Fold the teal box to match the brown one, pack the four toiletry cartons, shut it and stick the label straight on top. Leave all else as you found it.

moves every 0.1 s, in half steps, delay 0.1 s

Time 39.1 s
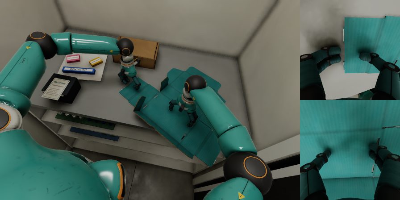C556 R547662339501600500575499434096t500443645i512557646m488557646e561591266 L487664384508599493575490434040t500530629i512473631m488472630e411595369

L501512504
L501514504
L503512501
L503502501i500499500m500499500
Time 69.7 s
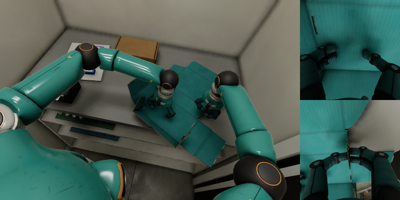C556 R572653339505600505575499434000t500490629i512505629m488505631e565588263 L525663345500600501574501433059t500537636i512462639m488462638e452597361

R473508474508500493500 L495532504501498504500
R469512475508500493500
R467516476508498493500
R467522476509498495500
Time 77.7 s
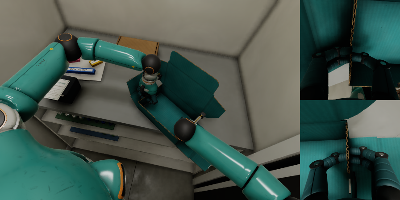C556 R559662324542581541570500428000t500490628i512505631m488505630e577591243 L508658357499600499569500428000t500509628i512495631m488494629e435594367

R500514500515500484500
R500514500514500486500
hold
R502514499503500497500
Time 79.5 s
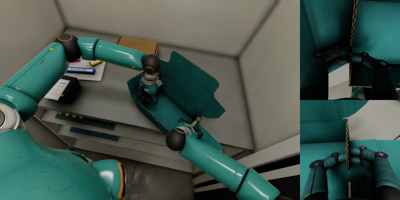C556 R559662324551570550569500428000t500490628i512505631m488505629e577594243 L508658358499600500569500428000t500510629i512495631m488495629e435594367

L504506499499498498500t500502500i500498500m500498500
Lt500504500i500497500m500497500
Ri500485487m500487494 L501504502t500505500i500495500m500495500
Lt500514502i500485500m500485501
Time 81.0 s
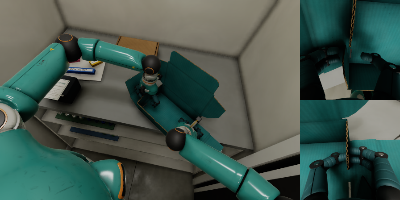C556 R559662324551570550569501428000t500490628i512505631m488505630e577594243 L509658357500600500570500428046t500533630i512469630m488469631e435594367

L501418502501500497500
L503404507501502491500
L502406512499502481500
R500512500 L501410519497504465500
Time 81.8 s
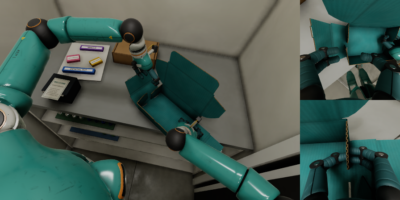C556 R559662324551570550569501428000t500490628i512505631m488505630e577594243 L508626365535594498562476425046t500532629i512469630m488469631e414584370

L453524578502512454500
L456528577501512459500
L462522568502510465500
L475514546502506478500
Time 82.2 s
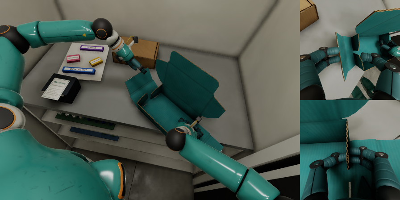C556 R559662324551570550569501428000t500490628i512505631m488505630e577594243 L499629381564577495543459420046t500532629i512469630m488469631e389590366

L487508522502502489500
hold
Rt500515491i500482483m500488495
hold
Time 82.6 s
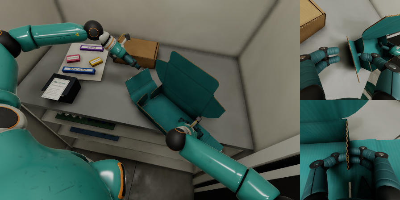C556 R559662324551570550569501428000t500490628i512505631m488505630e577594243 L495631388572569494536455418046t500532629i512469630m488469631e383592363

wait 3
L502502499
hold
hold
R502512499498500501500 L502502495500500504500t500498500i500501500m500501500
R502512499489500511500 L514504469500496523500t500493500i500505500m500505500
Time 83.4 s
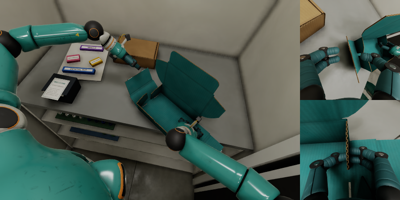C556 R559662324551570550569501428000t500490628i512505631m488505631e577594243 L495631388572569494536455418046t500532629i512469630m488469631e383592363

R502512499480498520500i500482482 L526508445499492543500e562474521
R502512499475498524500 L532508437500490551500i500505500m500505500
R502512499474500527500 L531510435501488553500t500500499i500501500m500501500
R502512499475500524500 L530510437501488553500t500495498i500505498m500505498
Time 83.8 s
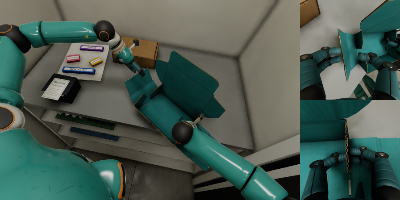C556 R559662324542581541569500428000t500490628i512505629m488505632e577591243 L499633377552586497551467420035t500526629i512474630m488473631e395588367

R502512499478500521500 L530510437499490554500t500502500i500501500m500502500
R500512500485500516500i500482486 L530510437500490551500t500496498i500506498m500506498
R500512500491500510500 L528508444501490547500t500501501i500500501m500500501
L517506466501494530500t500497500i500503500m500503500
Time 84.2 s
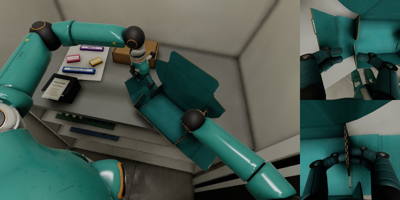C556 R559663324529592528569500428000t500490628i512506627m488505632e577589244 L505636363514599500566490425031t500525628i512477630m488477630e422585369

L506504483499498513500t500502502i500498501m500498501
Rt500515491i500483487m500488491 L500502496
Li500498501
L501502502500500500500
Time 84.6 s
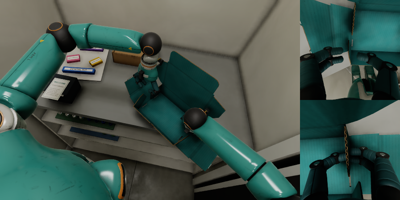C556 R559663324528592527569500428000t500490628i512506627m488505633e577589244 L507636358500600500569500428030t500524629i512477630m488477630e433584368

Ri500483488
hold
hold
L501500502
Ri500484489m500487490
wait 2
L488518490
L477536479
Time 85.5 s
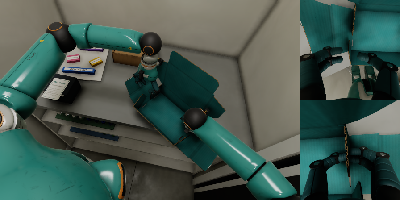C556 R559663324528592527569500428000t500490628i512506627m488505632e577589244 L507636358500600500569500428032t500525630i512476631m488476630e433584368

Ri500484490m500486489 L484544485500498500500
L496544495
L502540499
L500532500
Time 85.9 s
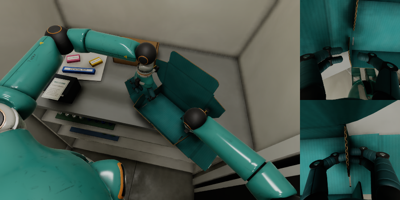C556 R559663324528592527569500428000t500490628i512505627m488505632e577589244 L503645355500600500570500428032t500525630i512476631m488476630e430589369

Ri500485491 L500524500
L500518500
L501510502
hold
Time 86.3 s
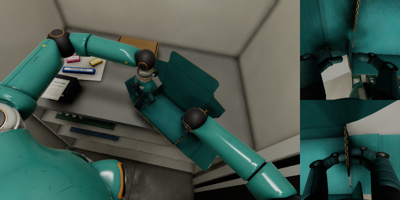C556 R559663324528592527569500428000t500490628i512506627m488505632e577589244 L503651355500600500569500428032t500525630i512476631m488476630e430591369

hold
Ri500485492m500485488
Lt500494500i500504500m500504500
Li500505500m500505500
Li500505500
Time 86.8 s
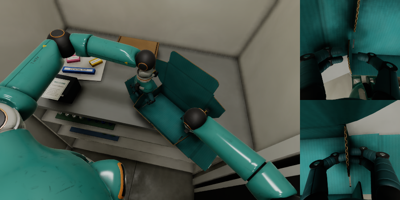C556 R559663324528592527569500428000t500490628i512505627m488505632e577589244 L503651355500600500569500428025t500521630i512479631m488479630e430592369

Lt500497500i500505500m500505500
Ri500486493m500485487 Lt500498500i500505500m500505500
Lt500498500i500505500m500505500
Lt500497500i500505500m500505500
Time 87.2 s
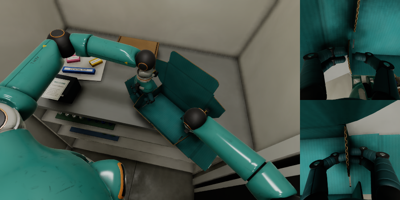C556 R559663324528592527569500428000t500490628i512505627m488505632e577589244 L503651355500600500569500428018t500519630i512484631m488484630e430592369

Lt500497500i500505500m500505500
Lt500496500i500505500m500505500
Lt500496500i500505500m500505500
Ri500487494m500484486 Lt500496500i500505500m500505500
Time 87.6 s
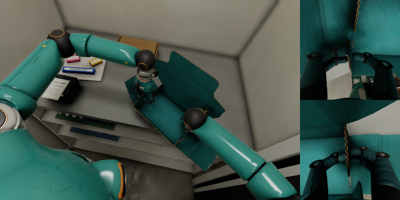C556 R559663324528592527569500428000t500490628i512505627m488505632e577589244 L503651355500600500569500428009t500515630i512489631m488489630e430592369

Lt500496500i500505500m500505500
Lt500495500i500505500m500505500
Lt500498499i500501499
Lt500494495i500505496m500504497
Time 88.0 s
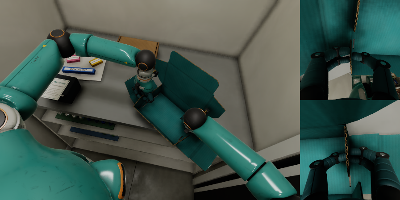C556 R559663324528592527569500428000t500490628i512505628m488505632e577589244 L503651355500600500570500428000t500511630i512493631m488494631e430592369

Lt500488491i500510493m500508494
Ri500487495m500484485 L503502501t500484487i500514490m500512491
L508510503i500514491
R501512497498500501500 L512520508t500484488i500514492m500513492
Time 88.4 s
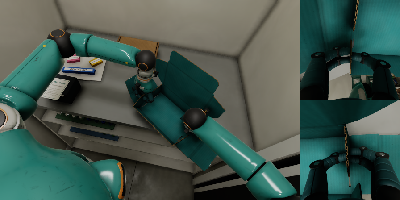C556 R559663324528592527569500428000t500490628i512505628m488505632e577589244 L504651355500600500570500428000t500510629i512494630m488495630e430592369

R501512497505500492500 L512528510t500484489
R501512497514500482500 L514532510
R501512497517500478500 L516534509i500514491
R501512497518502480500 L514530508
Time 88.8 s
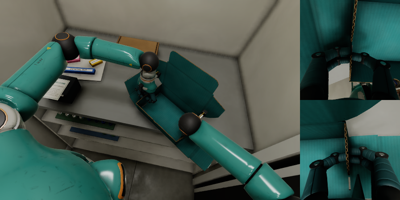C556 R559663324536587535570500428000t500490629i512505629m488505630e577589243 L507655357500600500570500428000t500509628i512495631m488495629e433594368

R502512499515502484500 L508522503
R502512499510500488500
R502510499512500487500e496510506
R502510499515502484500t500516489m500484489
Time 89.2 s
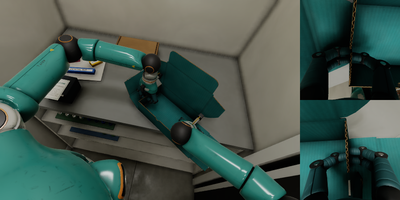C556 R559663324546577544569499428000t500490629i512504630m488505629e577592243 L509657358500600500569500428000t500509628i512495631m488494629e435595367

R502510499510502488500 Li500514489
R502510499
Ri500488491m500485490
hold
L501500502500500500500
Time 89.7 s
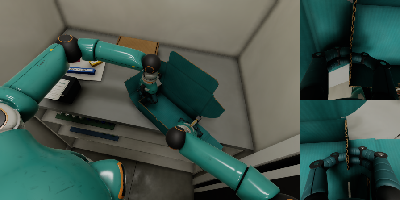C556 R559663324551571548569499428000t500490629i512504631m488505629e577593244 L509657358500600500569500428000t500510628i512495631m488494629e435595367

hold
Rm500485492
hold
L501500502500500500500
Lt500485490i500515488
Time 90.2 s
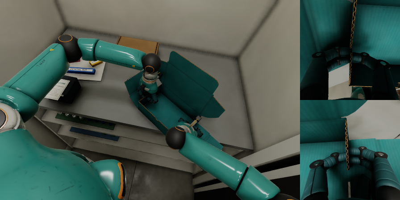C556 R559663324551571548569499428000t500490629i512504631m488505629e577593244 L509657358500600500569500428000t500509628i512495631m488495629e435595367

Ri500487490m500486492
hold
Lt500485491i500514489m500513493
L502506499t500493496i500507495m500506497
L501510497t500501500i500501500m500501500
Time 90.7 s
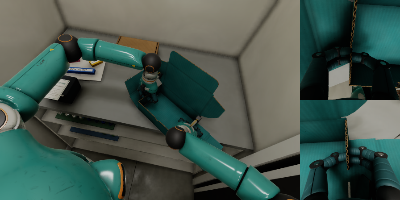C556 R559663324551571548569499427000t500490629i512504631m488505629e577593244 L509657358499600500569500428000t500510629i512495631m488495630e435595367

Rt500516488i500487489m500487493 L501512497t500502500i500498500m500499500
Lt500503500i500497500m500497500
Lt500503500i500496500m500496500
Lt500509500i500488499m500489500
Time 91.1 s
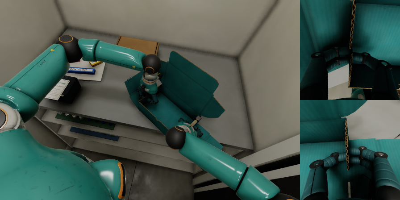C556 R559663324551571548569499428000t500490629i512504630m488505629e577593244 L509658358499600500569500428002t500512629i512493631m488493630e435596367

Lt500516501i500482500m500482501
Ri500486489m500487494 Lt500518501i500481500m500481501
Lt500512500i500485500m500485500
Lt500506500m500491500
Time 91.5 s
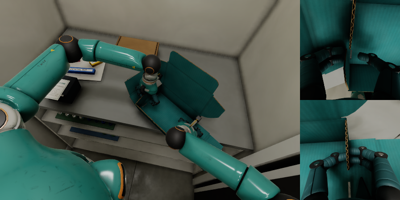C556 R559663324551571548569499428000t500490629i512504631m488505629e577593244 L509658358500600500569500428036t500528630i512475631m488476631e435596367

hold
hold
Ri500486488m500488495
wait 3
L500474500
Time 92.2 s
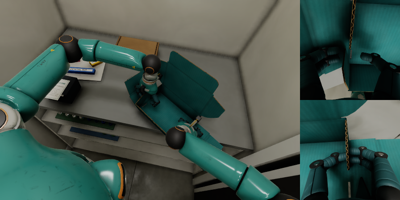C556 R559663324551571548569499427000t500490629i512505630m488505629e577593244 L509658358500600500569500428045t500532629i512470631m488469630e435596367

L501434502
L501408504500500494500
L501404508501500485500
L501408515500502472500
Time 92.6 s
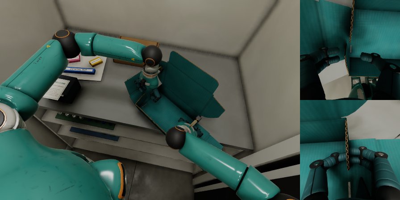C556 R559663324551571548569499427000t500490629i512505630m488505630e576593244 L509646358502600500569499428045t500532629i512469631m488469630e434590368

L502412523499504458500
Ri500485487m500489495 L490436540498508449500
R502510499500500500500 L473470559498510449500
L459500573500512451500
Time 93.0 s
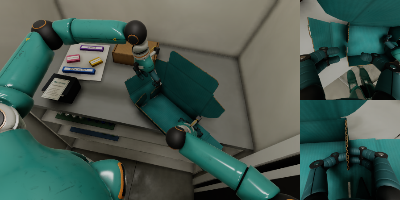C556 R559663324551571548569499428000t500490629i512505630m488505630e576593244 L509627364531595499563479426045t500532629i512469631m488469630e417585370

L455518577502512454500
L453524578501512457500
L458524574502512461500
L468520557504508471500
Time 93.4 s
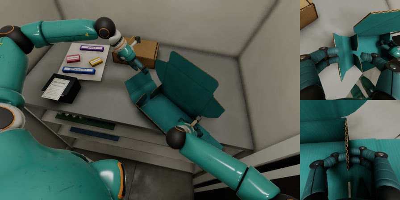C556 R559663324551571548569499428000t500490629i512505630m488505630e577593244 L500629380561579496545460420045t500532629i512469631m488469630e391590366

L482512531502504484500
Rt500516488m500489497 L494504513
L500502504499500498500
hold
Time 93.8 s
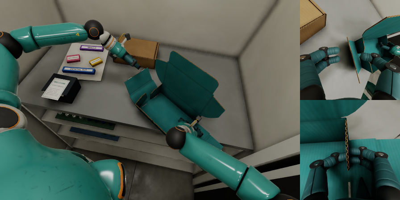C556 R559663324551571548569499428000t500490629i512505630m488505630e577593244 L495631389572569494536456418045t500532629i512469631m488469630e384593364

hold
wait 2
L502502499
L503500497
hold
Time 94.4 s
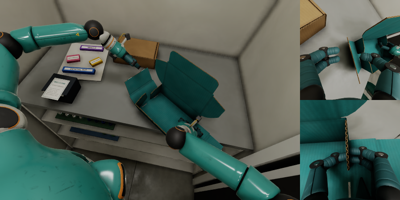C556 R559663324551571548569499428000t500490629i512505630m488505631e577593244 L495631389572569494536455418045t500532629i512469631m488469630e383593364

hold
Ri500484486m500489495 L502502495500500504500t500501500i500501500m500501500
L514506465499496526500t500497500i500505500m500505500
L526508434500490549500
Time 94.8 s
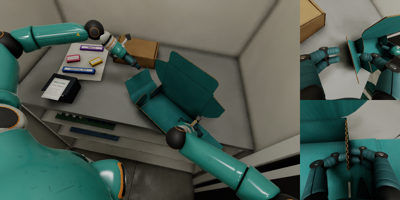C556 R559663324551571548569499427000t500490629i512505630m488505631e577593244 L495632387570571494538456418045t500532629i512470631m488470630e384593364

L533506423501488559500t500494500i500505500m500505500
L533508423500486562500t500497500i500501500m500501500
L531510424499486560500t500492497i500505498m500505498e636476514
L532514426501488558500t500501500i500501500m500501500
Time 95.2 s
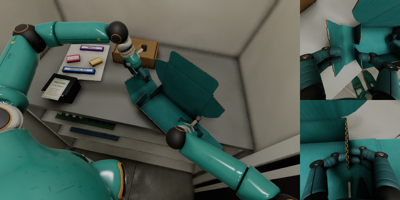C556 R559663324551571548569499427000t500490629i512505630m488505631e577593244 L502634370533594499560478423036t500527629i512474631m488474630e404589369

L526534439501490549500t500495498i500506498m500506498
L517558455501492536500t500501501i500500501m500500501
L508560476499496520500t500497500i500503500m500503500
L503550492t500501501i500498501m500498501
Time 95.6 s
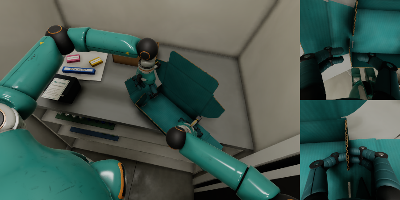C556 R559663324551571548569499428000t500490629i512505630m488505631e577593244 L506643357501600500569500428029t500524628i512478630m488478630e430588368

L500540500500500500500t500501501m500498501
L501532502
L500524500
L500518500
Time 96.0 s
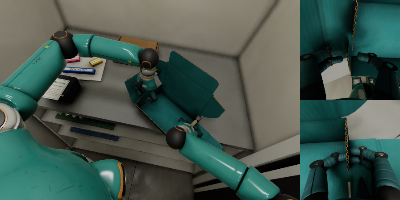C556 R559663324551571548569499428000t500490629i512505630m488505631e577593244 L506651357500600500569500428031t500525629i512477630m488476631e432592368

L501510502
hold
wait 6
Lt500494500i500505500m500505500
hold
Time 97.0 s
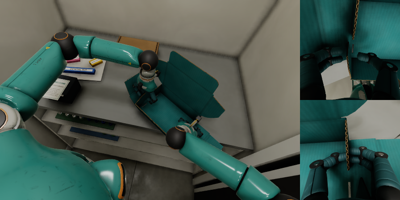C556 R559663324551571548569499428000t500490629i512505630m488505631e577593244 L506653357500600500569500428031t500525629i512477630m488476631e432593368

Lm500505500
Li500505500m500505500
Lt500498500i500505500m500505500
Lt500498500m500505500
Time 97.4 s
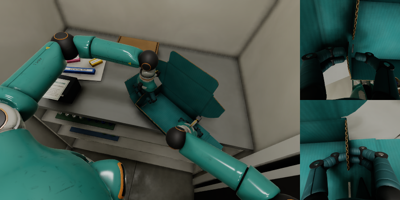C556 R559663324551571548569499428000t500490629i512505630m488505631e577593244 L506653357500600500569500428020t500519629i512482630m488481631e432593368

Lt500497500i500505500m500505500
Lt500497500i500505500m500505500
Lt500496500m500505500
Lt500496500i500505500m500505500
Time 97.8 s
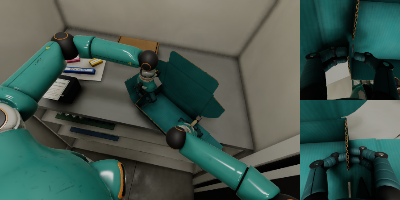C556 R559663324551571548569499428000t500490629i512505630m488505631e577593244 L506653357500600500569500428012t500516630i512487630m488487631e432593368

Lt500496500i500505500m500505500
Lt500496500i500505500m500505500
Ri500484485 Lt500496500i500505500m500505500
Lt500498500i500501500m500503500
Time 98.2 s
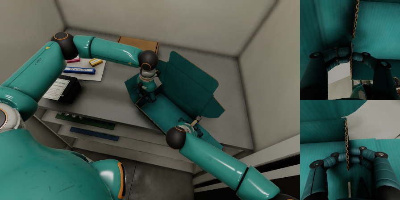C556 R559663324551571548569499428000t500490629i512505630m488505631e577593244 L506653357500600500569500428001t500512630i512493631m488494631e432593368

Lt500494496i500505497m500504497
Lt500488491i500510493m500509493
Lt500484486i500514490m500513490
Lt500485488i500513491
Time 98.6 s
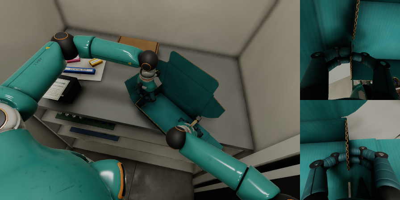C556 R559663324551571548569499428000t500490629i512505630m488505631e577593244 L506653357500600500569500428000t500510629i512494630m488495630e432593368

R502510499498500501500 L501504502t500483488i500514491m500513491
R502508499495500504500 L501510502
R502508499494500507500 L503518503t500484488
R502508499496500506500 L503524503m500514492
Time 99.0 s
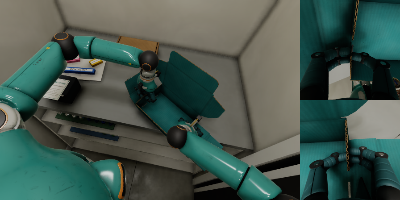C556 R559663324549574546569499428000t500490628i512505630m488505631e577593244 L507654358500600500569500428000t500510629i512494630m488495630e432594368

R502510499495500504500 L505526502
R502510499495500504500 L507526502
L505522502
hold
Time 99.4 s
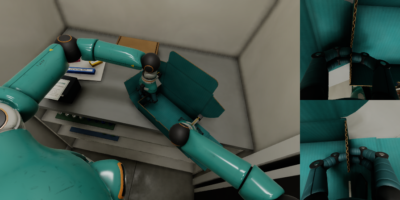C556 R559663324547576545569500428000t500490628i512505629m488505632e577592244 L508657358500600500570500428000t500510628i512494631m488495629e434595367

hold
hold
R503510497508492505500
R503510497516484509500
R503510497517488500500 L499508498t500484489i500514489m500514493
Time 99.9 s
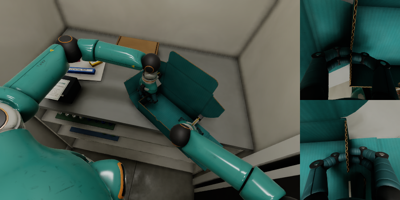C556 R559663324544576548571503430000t500490628i512505629m488505632e578592241 L508657359500600500569500428000t500510628i512494631m488495629e434596367

R501510497515496490500
R500510500509500490500
R498512501507500495500
L498508501500500500500
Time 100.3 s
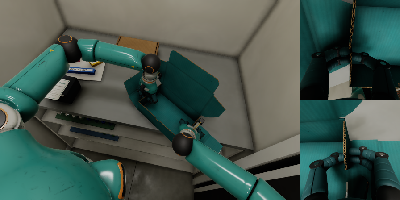C556 R559662324543571556575507434000t500490629i512505629m488506632e579594237 L509657358500600500569500428000t500509628i512495630m488495630e434596367

Rt500516489m500488493
hold
hold
hold
hold
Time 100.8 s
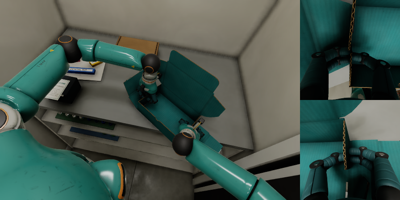C556 R559662324542571556575508434000t500490629i512505629m488506632e579594237 L508658358500600500570500428000t500509628i512495630m488495630e434596367

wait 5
L500506500
Ri500484487m500487493
hold
Lt500485490i500515489m500514492
hold
L501500502
hold
hold
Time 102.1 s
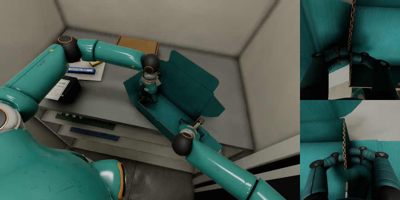C556 R559662324543571557575508434000t500490629i512505629m488506632e579594237 L508657358500600500570500428000t500510629i512495630m488495630e434596367

hold
L501500502
hold
hold
